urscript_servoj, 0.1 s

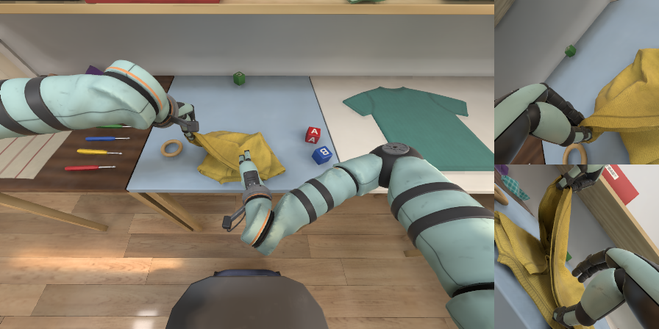R joints 85 32 -92 129 43 -139 150, 477 1 36, 61 1 -79, 78 18 60, 49, tips 13 9 104, 18 70 105, 4 71 105. L joints 97 70 -69 126 89 -93 105, 534 145 124, 0 -1 -100, -100 8 0, 0, tips 12 -29 106, 17 -42 105, 2 -41 106. Torso joints 122. Base. Head 0 40. Camera 230 1 448, 54 0 -84, 0 -100 0
servoj([1.4800, 0.5620, -1.6014, 2.2505, 0.7490, -2.4190, 2.6117]) # right
rq_move(99) # right
set_thumb([0.013, 0.009, 0.104]) # right
set_index([0.018, 0.070, 0.105]) # right
set_middle([0.004, 0.071, 0.105]) # right
servoj([1.6861, 1.2270, -1.1964, 2.1920, 1.5450, -1.6286, 1.8356]) # left
rq_move(255) # left
set_thumb([0.012, -0.029, 0.106]) # left
set_index([0.017, -0.042, 0.105]) # left
set_middle([0.002, -0.041, 0.106]) # left
set_torso([0.122])
set_base([0.000, 0.000, 0.0000])
set_head([0.0003, 0.6997])

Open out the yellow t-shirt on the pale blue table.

servoj([1.4758, 0.5692, -1.5900, 2.2406, 0.7237, -2.3820, 2.5776]) # right
rq_move(97) # right
set_thumb([0.013, 0.008, 0.104]) # right
set_index([0.018, 0.071, 0.105]) # right
set_middle([0.003, 0.071, 0.105]) # right
set_thumb([0.015, -0.054, 0.096]) # left
set_index([0.016, -0.026, 0.098]) # left
set_middle([0.004, -0.033, 0.102]) # left
set_head([0.0017, 0.6985])
